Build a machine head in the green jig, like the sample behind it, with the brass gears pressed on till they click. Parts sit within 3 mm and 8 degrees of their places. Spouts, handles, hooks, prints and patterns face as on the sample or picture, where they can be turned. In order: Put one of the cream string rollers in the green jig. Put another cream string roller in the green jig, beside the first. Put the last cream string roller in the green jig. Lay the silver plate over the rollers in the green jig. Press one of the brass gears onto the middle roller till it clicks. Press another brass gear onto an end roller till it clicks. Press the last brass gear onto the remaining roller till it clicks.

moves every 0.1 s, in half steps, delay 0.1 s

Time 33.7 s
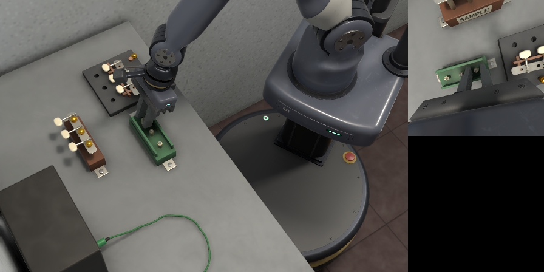C559 R474768418474595483446500584021e527637436

R477460538500500498540
R464474562503500496540
R453492577503502496540
R451500580503502496540
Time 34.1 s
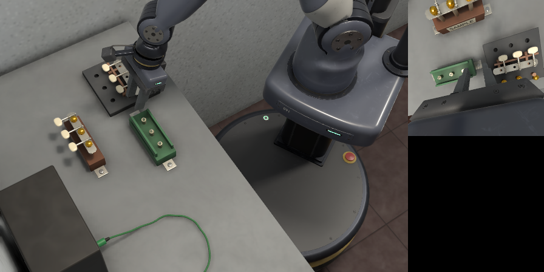C559 R467762430476596484446500584040e527636443

R451500580503500496540
R456500573503500496540
R465502559502502498540
R474500542502502500540
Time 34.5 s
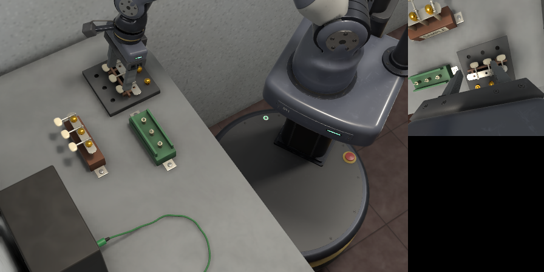C559 R457762445478597486446500584076e522640450

R485500526500500500534
R494498511
hold
R500500500
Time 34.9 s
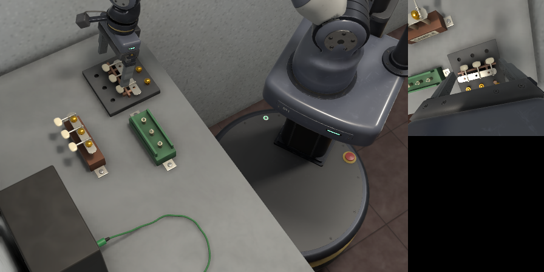C559 R455762449478597486446500584110e521641452

hold
hold
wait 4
R500504498
R498512498
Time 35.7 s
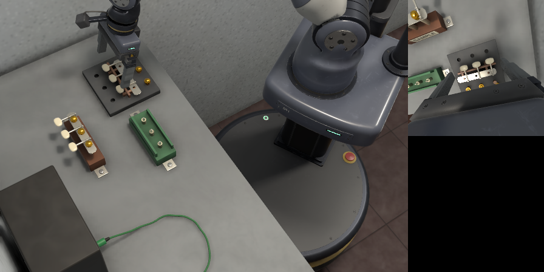C559 R454763449478597486446500584110e521641452

R495524495
R493534495
R495532495502500500500
R496526497
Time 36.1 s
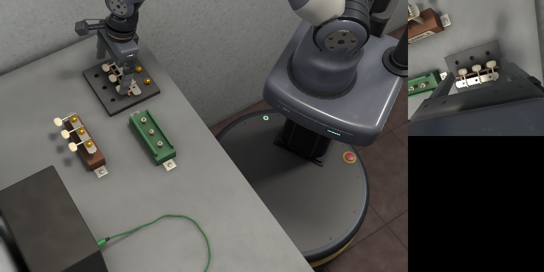C559 R453769448478597486446500584110e516645452

R498518498
R498510498
hold
R502500500
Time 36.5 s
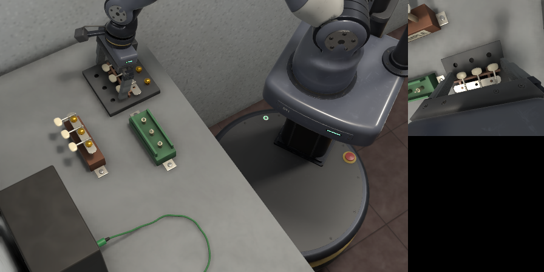C559 R452772447478597487446500584110e514647452

R502500500500500500482
hold
hold
hold
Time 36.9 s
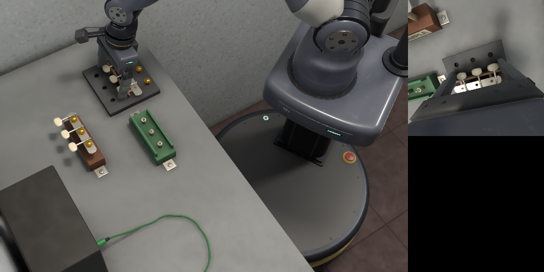C559 R453772447479597486446500584096e514647452

hold
hold
R497488507502500500494
R497474507
R500452500500500502500
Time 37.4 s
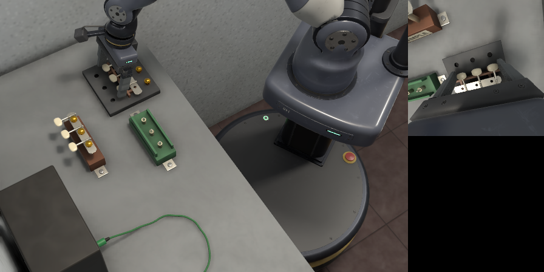C559 R453770448479597487446500584096e516645452

R506438487497500504500
R520446457495500505500
R534468427495498505500
R541488410497498506500
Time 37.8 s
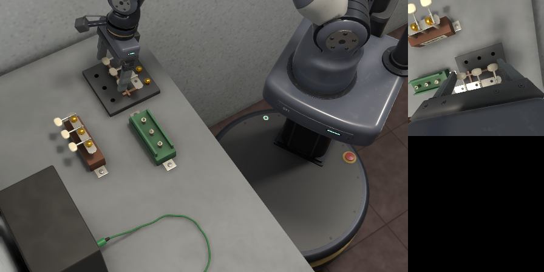C559 R456759439476596484446500584096e524638448

R542496404497498506500
R544500404495498505500
R543502408495500505500
R541504412495500505500
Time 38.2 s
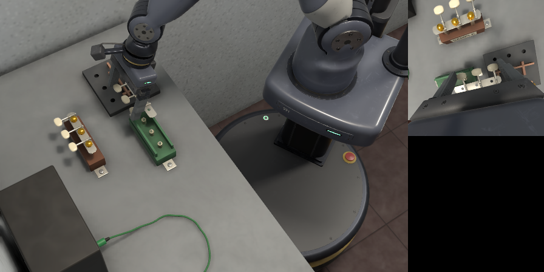C559 R466759418472594482446500584096e529635438

R535506421495498505500
R524514447
R513518472
R506514489
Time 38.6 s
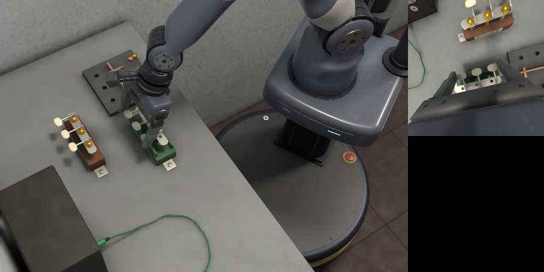C559 R471762406470593479445500583096e530635432

R503506496
hold
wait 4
R500500502
hold
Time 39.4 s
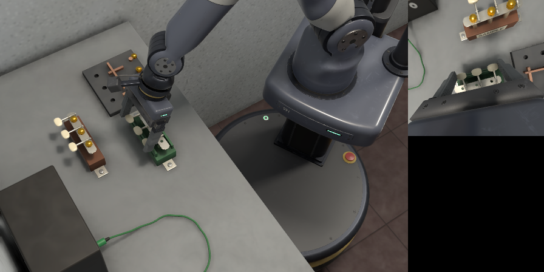C559 R471763406470593479445501583096e530636431

hold
R502498502
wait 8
R498498502500502500500
R497498506500504500500
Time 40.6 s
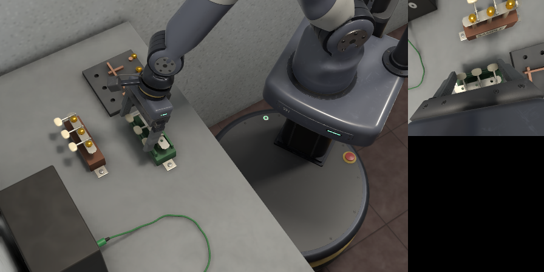C559 R471763406470593480445501584096e530636431

R497498506500504500500
R497498504
hold
hold
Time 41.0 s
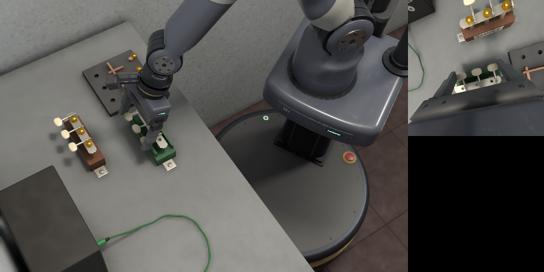C559 R470763407469593480447501585096e529636432

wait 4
R502504500
R502510502500502500500
R502512502
R502510500
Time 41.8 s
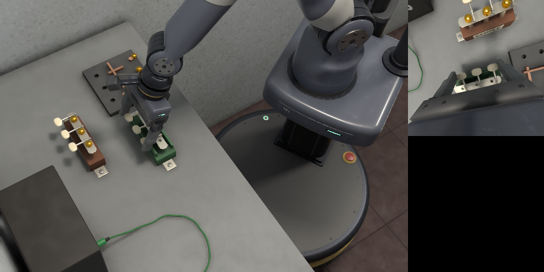C559 R470765407469593480448501585096e528637431

R502506500
R502504500
R500504500
R498504500
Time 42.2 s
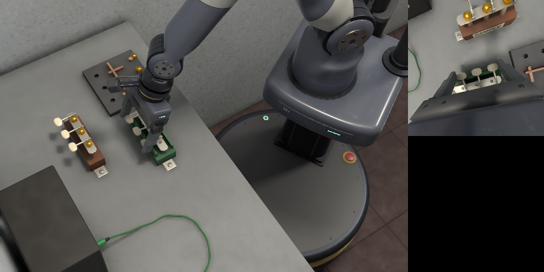C559 R471766407469593480448501585096e527638431

R498504500
R500504500
hold
hold
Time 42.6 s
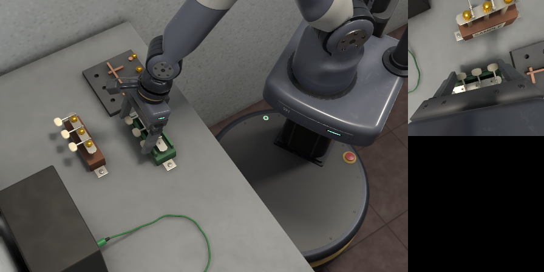C559 R470767407469593480448501585096e526638431

hold
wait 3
R500500500500500500514
hold
hold
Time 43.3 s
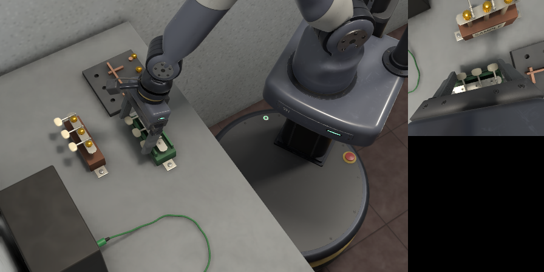C559 R470767407469593480448501585106e526638430

hold
R502494500
R502484500500502498500
R502472509501508496500
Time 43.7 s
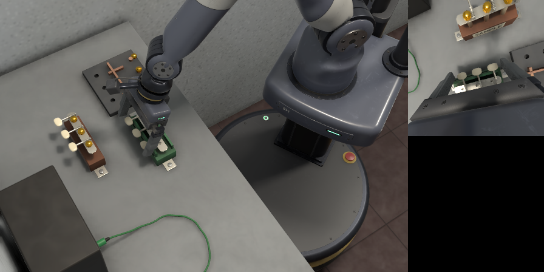C559 R470766407470593481448501585110e527637431

R503464519501516492500
R506472536502524488460
R507490552503530484460
R507506562503532484460
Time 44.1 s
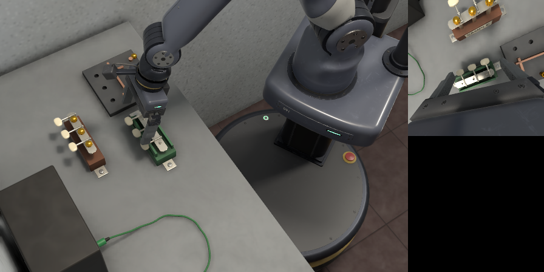C559 R471761414475596486463503593098e531634434

R508512567503532484460
R510514565505532485460
R508514565505532485460
R508514565503532484460
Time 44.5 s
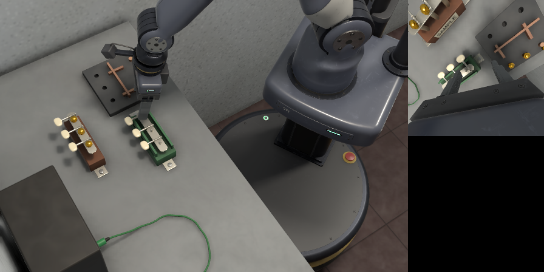C559 R473764428484599494487504599062e528636439

R509514563503532482466
R509514561503530484500
R507512558505528487500
R507510548504524489500
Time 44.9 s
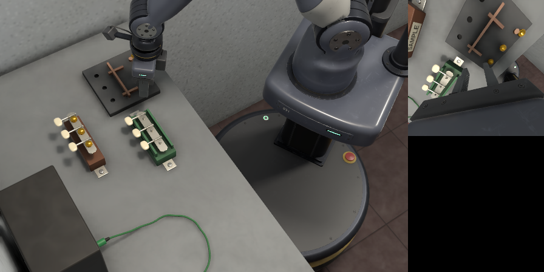C559 R474767442495600498511502599028e524638445

R508508536502516490500
R504504523501510494500
R502502511
R501500504
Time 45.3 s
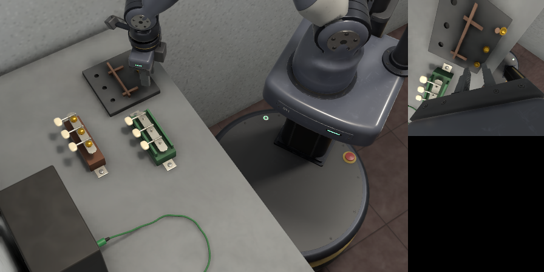C559 R475768447500600500519500598028e522639447

hold
hold
hold
hold
hold
R500500498
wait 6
R502504500500500500497
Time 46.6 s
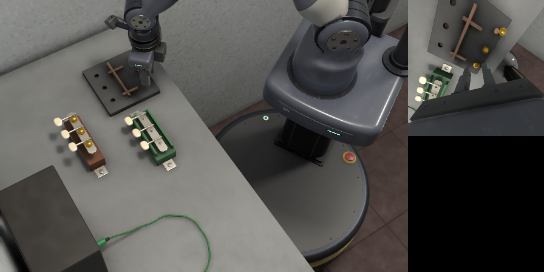C559 R475768447500600500519500598028e522639447

R504510503
R504516503
R502518500
R500514500
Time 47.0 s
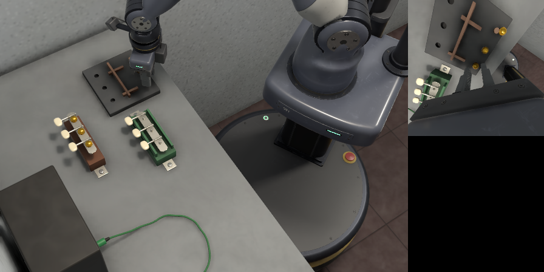C559 R475771448500600500519500598025e520641447

R500508500
R500504500500500502500
hold
hold
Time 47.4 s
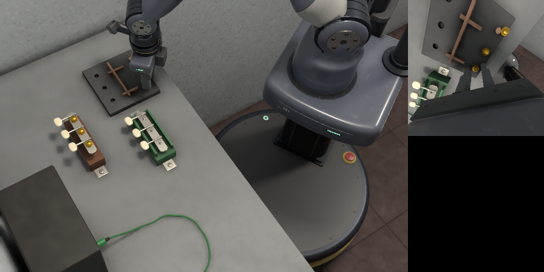C559 R475773448499600500519501598025e519642448

R502498500500500500475
hold
hold
hold
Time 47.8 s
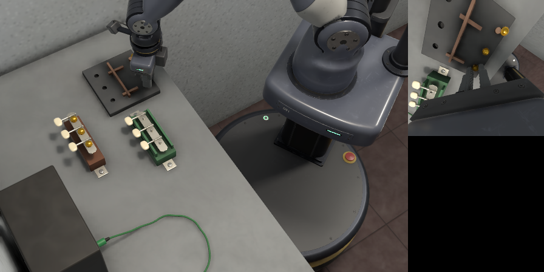C559 R475772448499600500519501598014e519642448

hold
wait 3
R500488500
R500476498500502500500
R503462496500512500500
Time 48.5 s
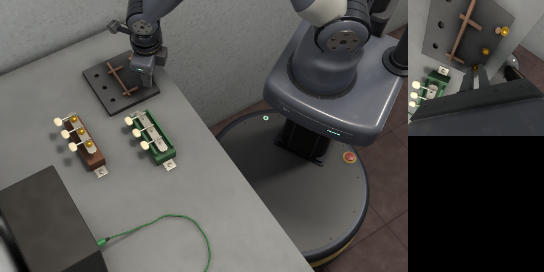C559 R475771448499600500519501598013e521640447

R504456489500522500500
R506462469500530500500
R506474448500534500500
R508486436500536500500
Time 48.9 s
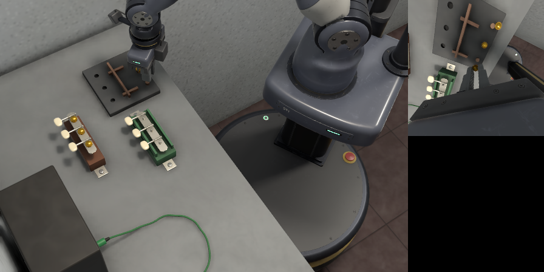C559 R476763443499600500536501593013e527636444

R508496432500536500500
R508500432500536500500
R509500430498538500500
R508498432498538500500
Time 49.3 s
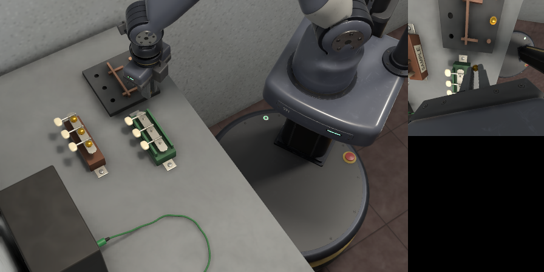C559 R478762428499600500560500580013e528636437

R508500432500536500500
R510502437500534500500
R509504443498530500500
R506508458498520500500
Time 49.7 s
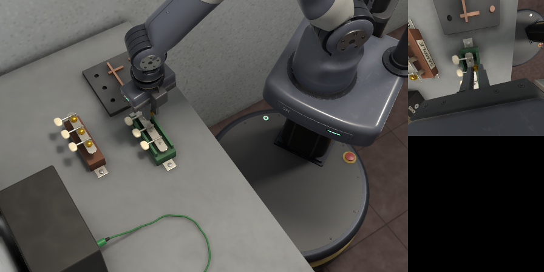C559 R480762414500600500579500561013e529637430

R503514474500510500500
R503512486500506500500
R503506496
R502502502
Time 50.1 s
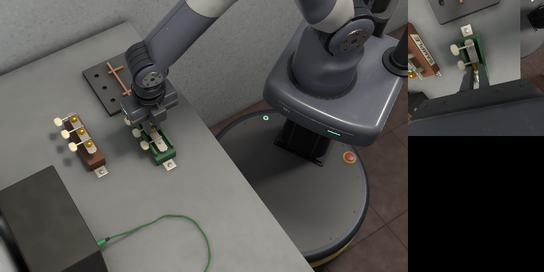C559 R480765408500600500584500555013e527638427

hold
hold
R500498500
hold
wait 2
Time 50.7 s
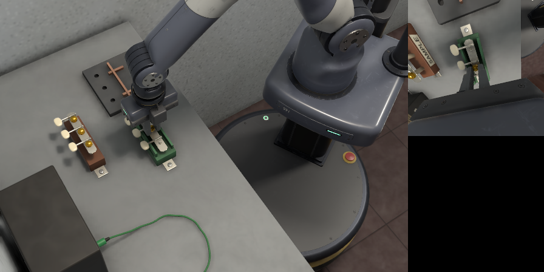C559 R480765409500600500584500555013e527638427

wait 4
R502504502
R502508502
R502508502
R502506502
R502504502
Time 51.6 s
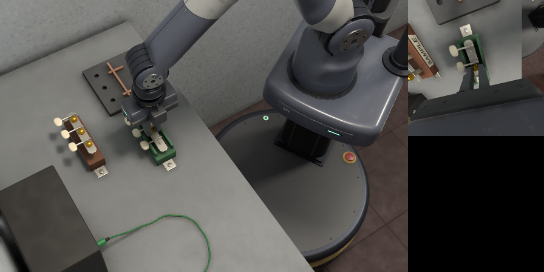C559 R480766409500600500584500555013e526639427

hold
hold
R502506500
R502514500
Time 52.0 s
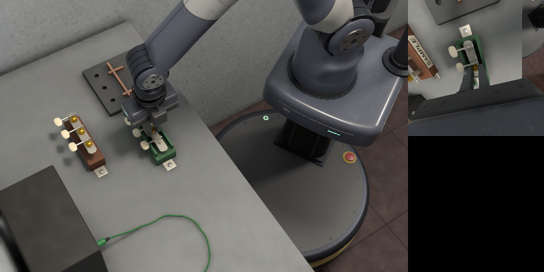C559 R481767409500600500584500555013e526640427

R502516500
R504522501
hold
R504522501
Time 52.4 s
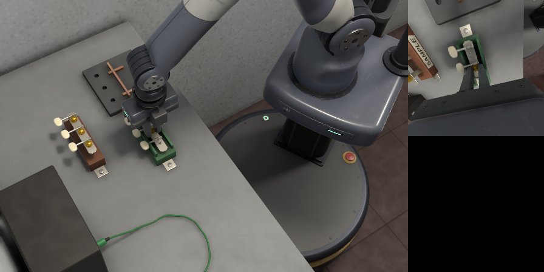C559 R480767409499600500584501555013e526640427

hold
hold
R504526501
R504530501
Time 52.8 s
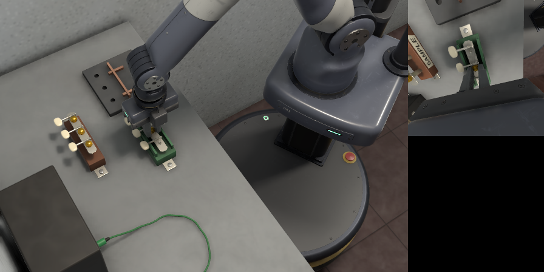C559 R480767409499600500584501555013e525640427

hold
hold
R504514501
R504502501498500498510
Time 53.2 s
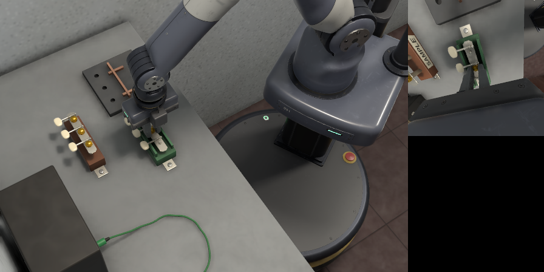C559 R480768409499600500584501555013e526640427

R502500500498500500508
hold
hold
R502498500
R502490502
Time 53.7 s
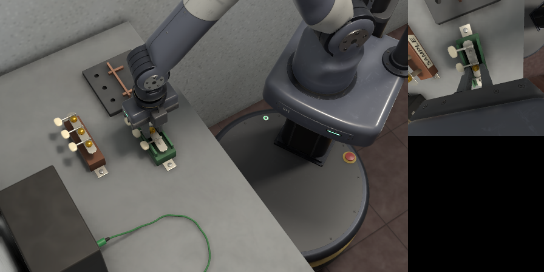C559 R480768409499600499584501555021e526640427

R499480504
R497466518
R491460537500500500507
R486480563
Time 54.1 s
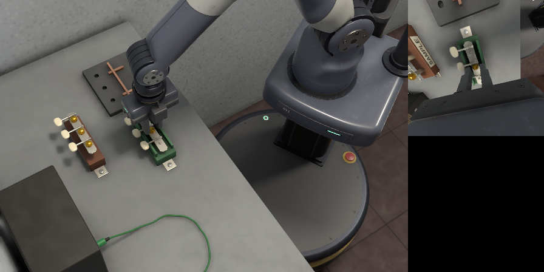C559 R480762411499600499584501555022e529636430

R480504584
R479516592
R478518596
R477518593
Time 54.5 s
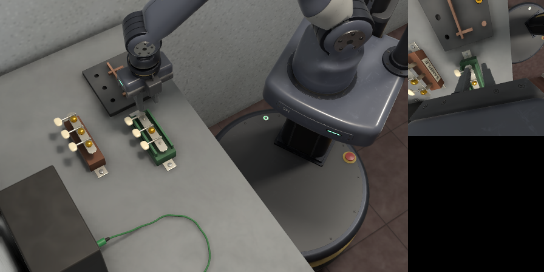C559 R476763430499600499584501555028e526637440

R479518592
R482516584
R482514574502500500500
R488512555
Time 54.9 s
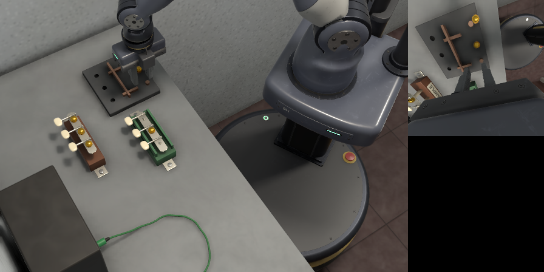C559 R471767449499600499584501555028e521641449

R493508535
R497502518
R499500506
hold
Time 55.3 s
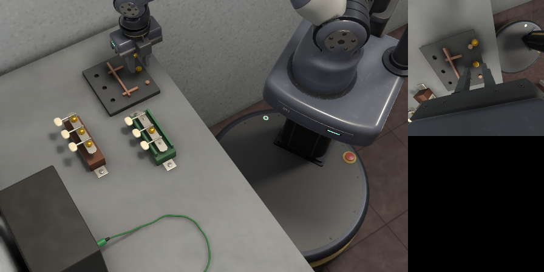C559 R469768456499600499584501555028e520642452

hold
hold
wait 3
R502504500500500500497
R502510502
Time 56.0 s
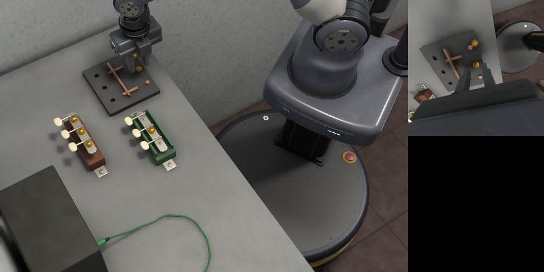C559 R469768456499600500584501555027e519642452

R502516502
R502518500
R502516500
R502510500
